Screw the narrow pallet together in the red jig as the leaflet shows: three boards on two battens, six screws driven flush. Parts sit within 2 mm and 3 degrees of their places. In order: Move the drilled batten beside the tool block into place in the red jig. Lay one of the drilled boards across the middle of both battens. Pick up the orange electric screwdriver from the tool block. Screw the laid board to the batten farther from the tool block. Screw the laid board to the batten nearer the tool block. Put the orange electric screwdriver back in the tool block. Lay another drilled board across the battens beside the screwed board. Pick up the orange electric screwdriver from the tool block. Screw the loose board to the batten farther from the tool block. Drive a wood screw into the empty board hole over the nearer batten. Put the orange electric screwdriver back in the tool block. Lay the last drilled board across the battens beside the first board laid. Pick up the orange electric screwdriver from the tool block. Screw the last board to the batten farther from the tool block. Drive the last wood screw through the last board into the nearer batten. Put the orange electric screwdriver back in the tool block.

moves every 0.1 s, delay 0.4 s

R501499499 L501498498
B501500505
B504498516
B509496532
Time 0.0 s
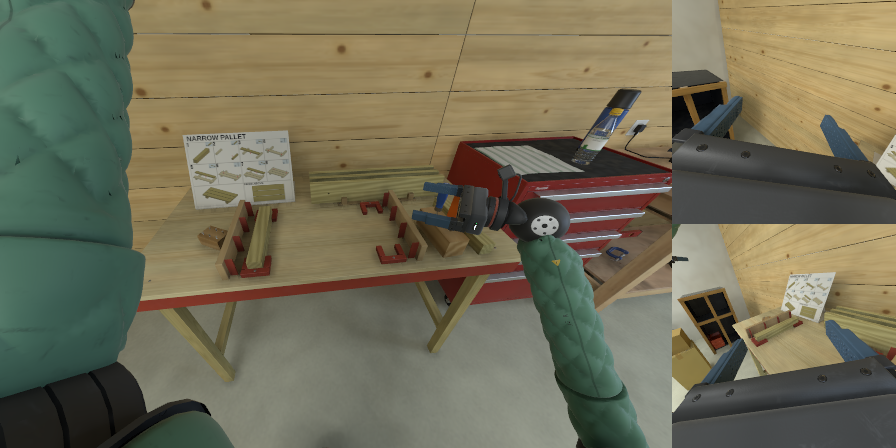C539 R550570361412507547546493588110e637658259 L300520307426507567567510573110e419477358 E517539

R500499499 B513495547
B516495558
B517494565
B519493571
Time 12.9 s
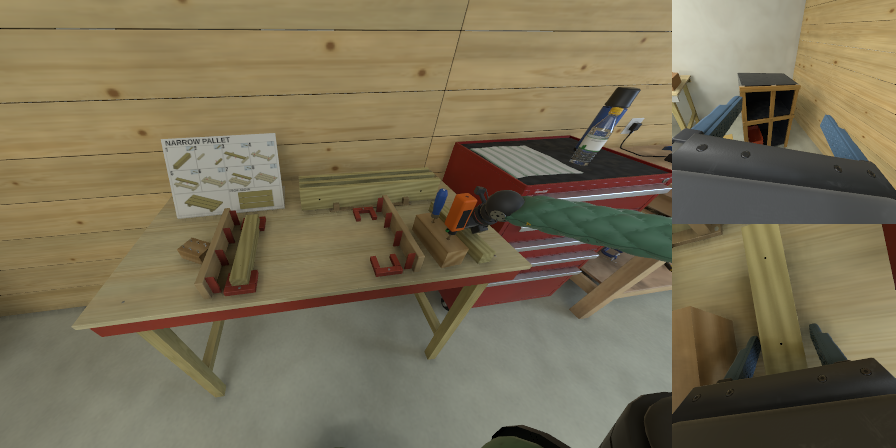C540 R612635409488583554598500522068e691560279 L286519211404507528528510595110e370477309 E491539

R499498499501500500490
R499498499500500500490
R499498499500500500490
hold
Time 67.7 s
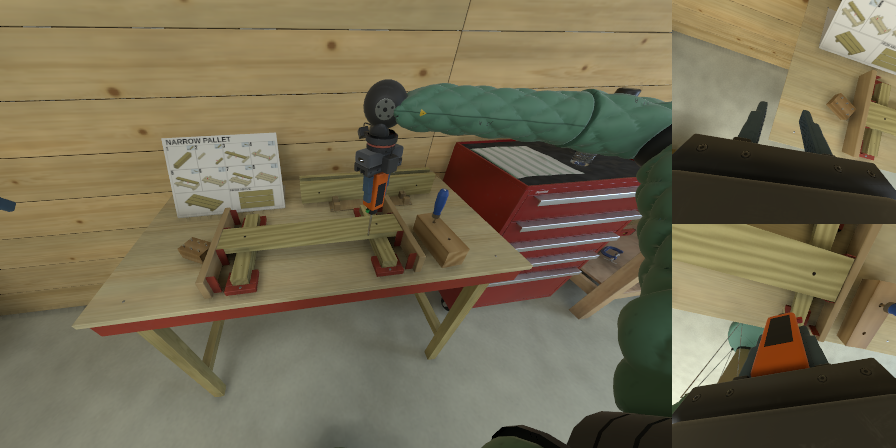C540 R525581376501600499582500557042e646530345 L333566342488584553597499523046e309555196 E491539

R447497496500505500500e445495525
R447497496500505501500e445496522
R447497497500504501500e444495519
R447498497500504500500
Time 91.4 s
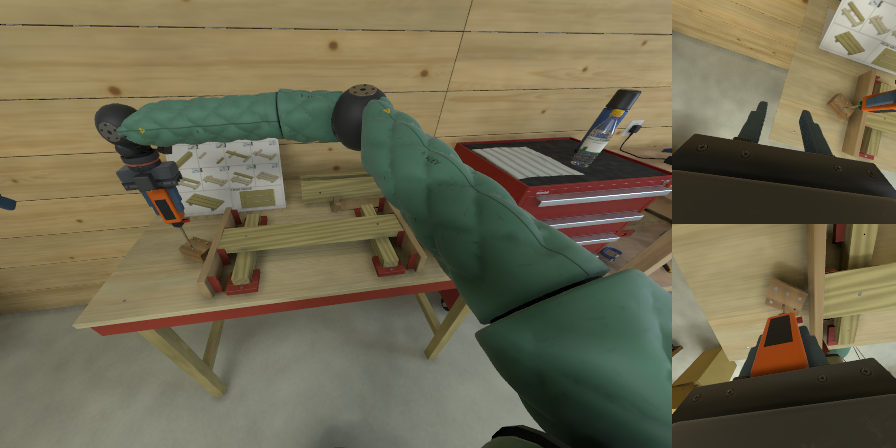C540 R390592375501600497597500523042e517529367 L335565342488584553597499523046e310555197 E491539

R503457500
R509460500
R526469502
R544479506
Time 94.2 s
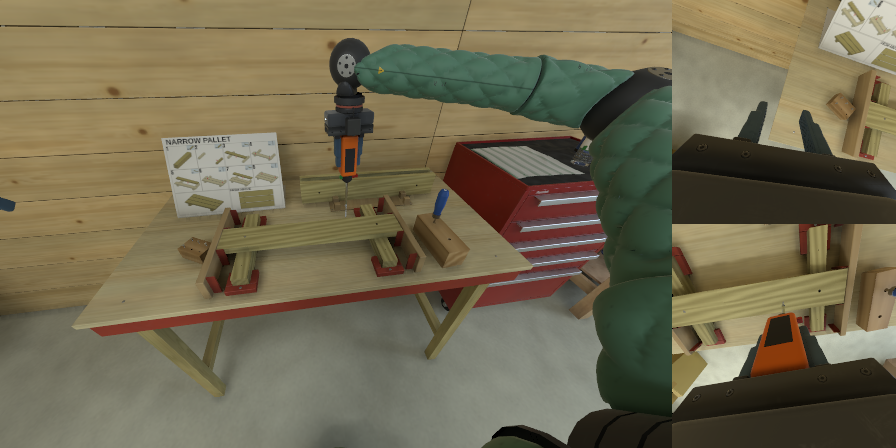C540 R513566394501600497597500523042e629522354 L334565342488584553597499523046e309555196 E491539

R523503502
R514502501
R508500500
hold
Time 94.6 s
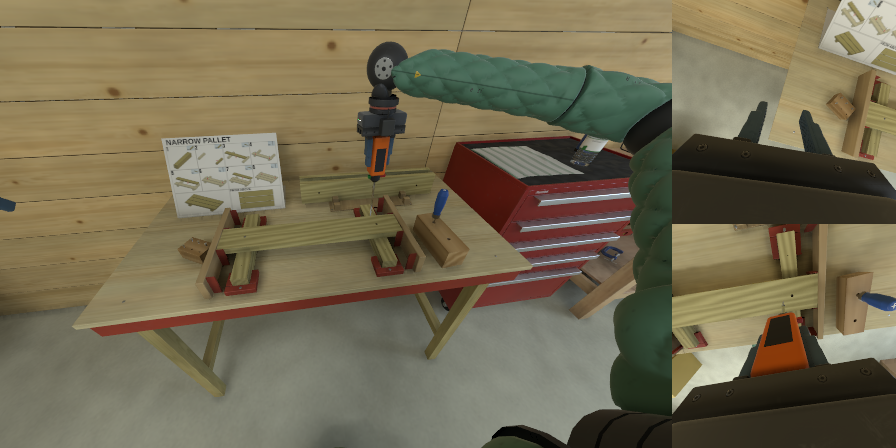C540 R532567397501600497597500523042e644526345 L333565342488584553597499523046e309555196 E491539

hold
hold
hold
hold
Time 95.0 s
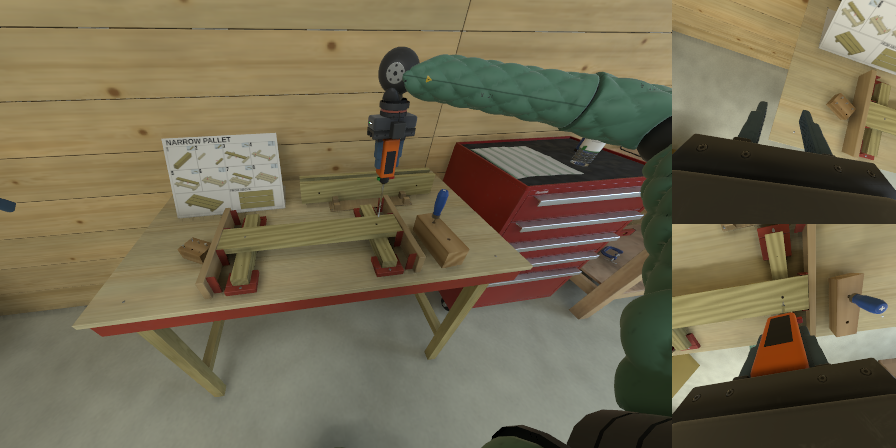C540 R537569397501600497597499523042e649528342 L333566342488584553597499523046e309555196 E491539

hold
R501505501
R500512502
R500515501
R500514501
R501510500
R501505499
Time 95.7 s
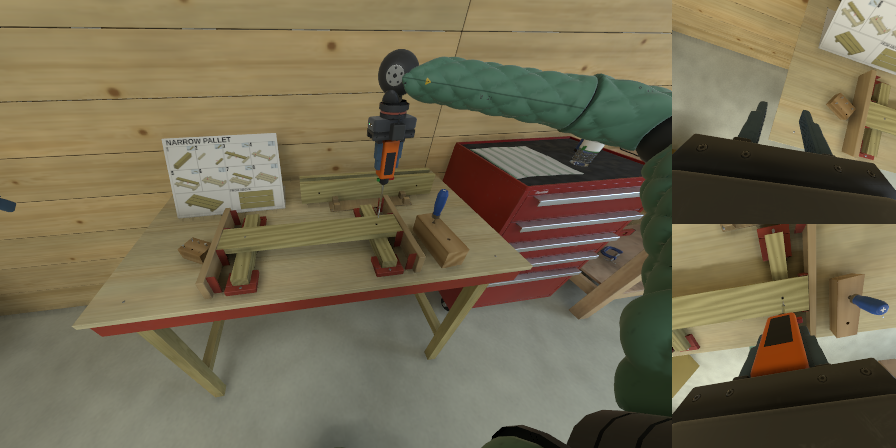C540 R537571398501600497597499523042e649529342 L333566342488584553597499523046e309555196 E491539

R501503499
R501502499
R501501499
hold
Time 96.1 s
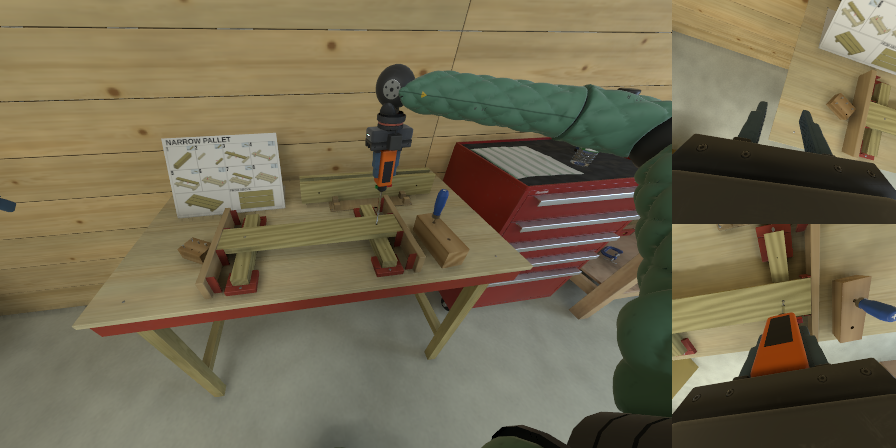C540 R537577398502600497597499523042e649532343 L333566342488584553597499523046e309555196 E491539

hold
hold
R502502499
R502507499
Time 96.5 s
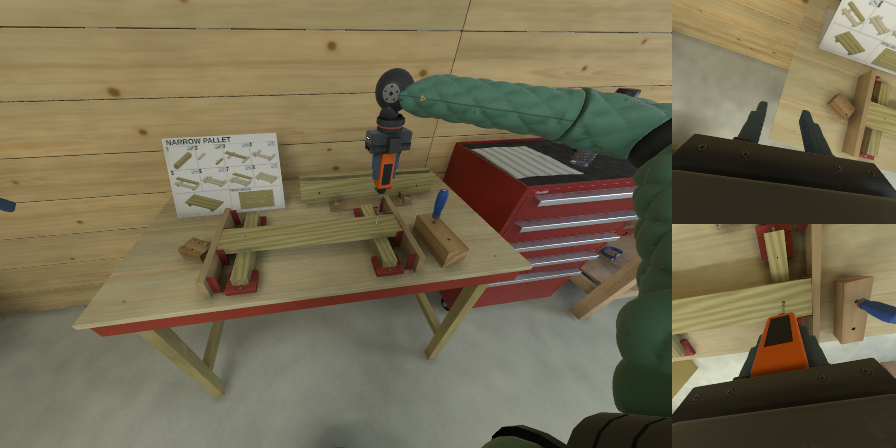C540 R537578399501600497597499523042e649533343 L333566342488584553597499523046e309555196 E491539

R501510499
R501509499
R501507499e497502503
R501506499e496500503
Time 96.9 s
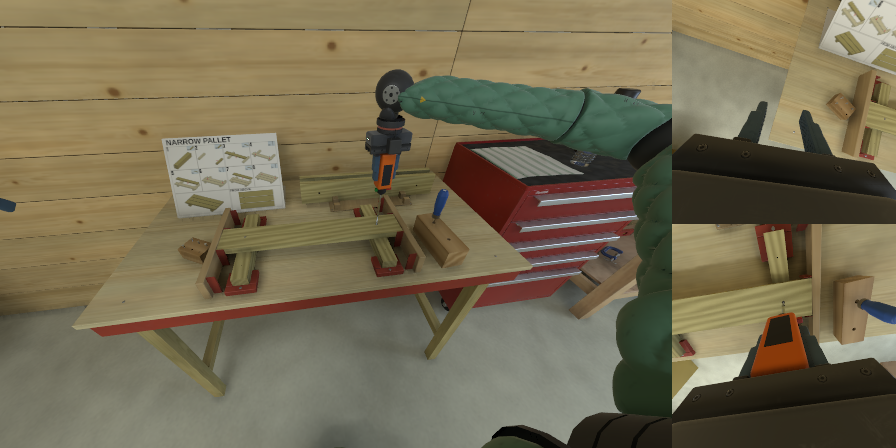C540 R537579399501600497597499523042e649533343 L333566342488584553597499523046e309555196 E491539

hold
R502506499
hold
hold
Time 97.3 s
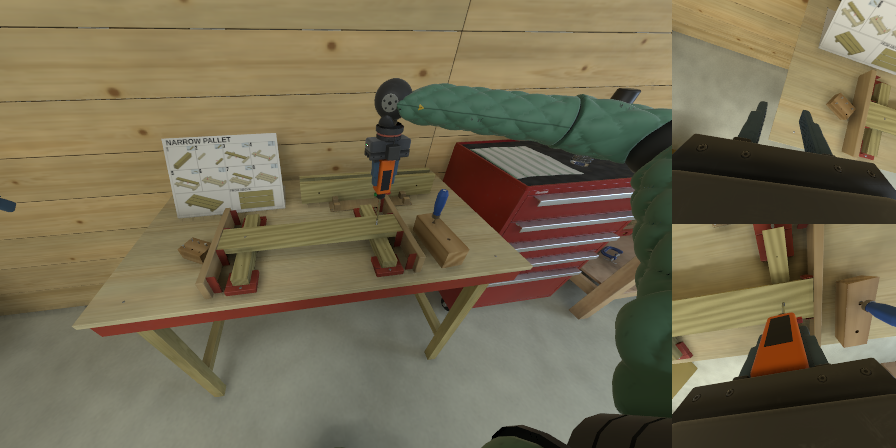C540 R537583399501600497597499523042e649534343 L333566342488584553597499523046e309555196 E491539

R501506499
R501506499
R501506499
R501506499
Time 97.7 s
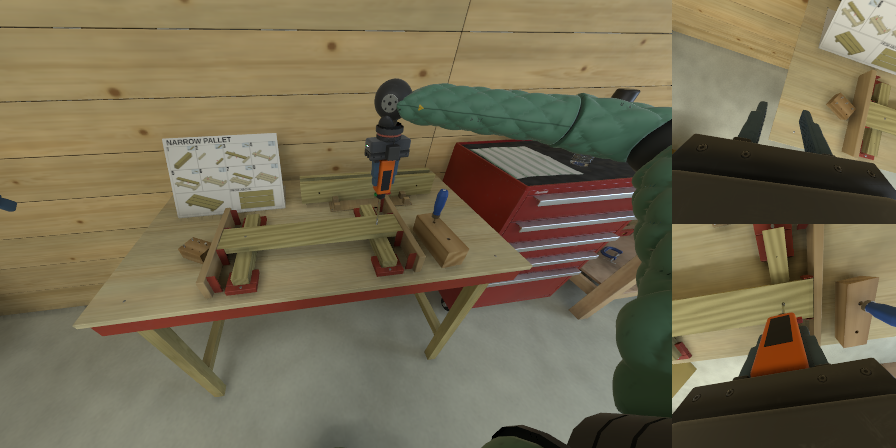C540 R537583399502600497597499523042e649534343 L333566343488584553597499523046e309555197 E491539

R501506499
R501506499
hold
R501506499
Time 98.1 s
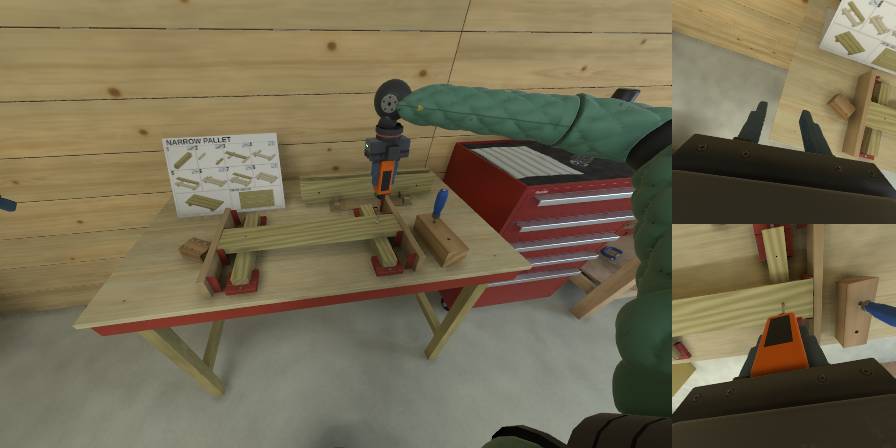C540 R537583399502600497597499523042e649534344 L333566343488584553597499523046e309555197 E491539

hold
R501506499
hold
R501506499
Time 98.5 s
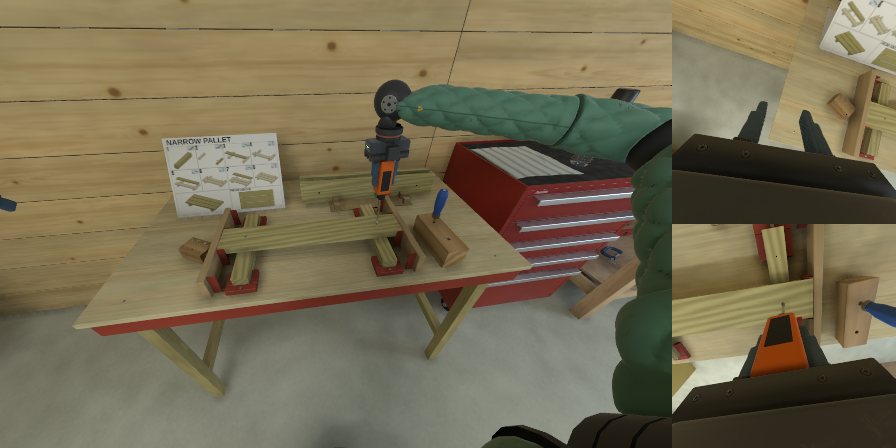C540 R537583399502600497597499523042e649534344 L333566343488584553597499523046e309555197 E491539

hold
R501506499
hold
R501506499
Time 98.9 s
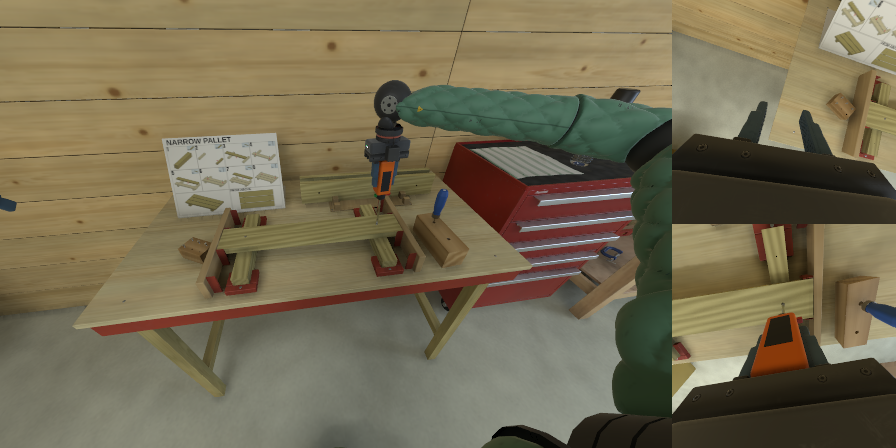C540 R537584399502600497597499523042e649534344 L333566343488584553597499523046e309555197 E491539

hold
R501506499
hold
R501506499
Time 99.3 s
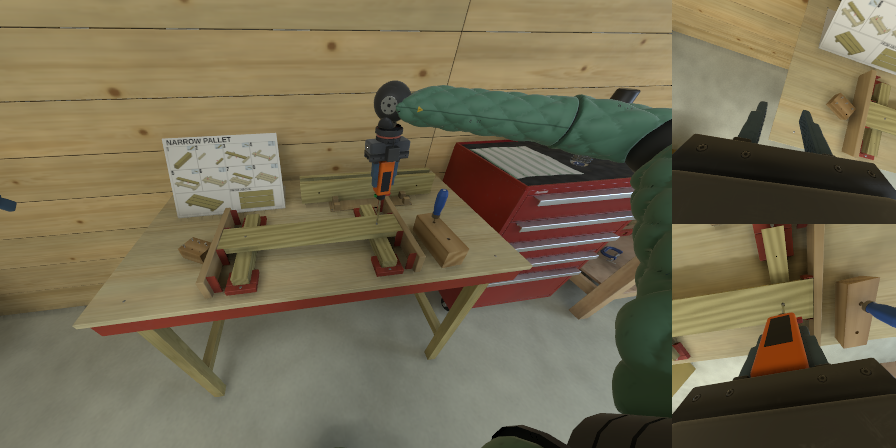C540 R537584399502600497597499523042e649534344 L333566343488584553597499523046e309555197 E491539

hold
R501506499
hold
R501506499
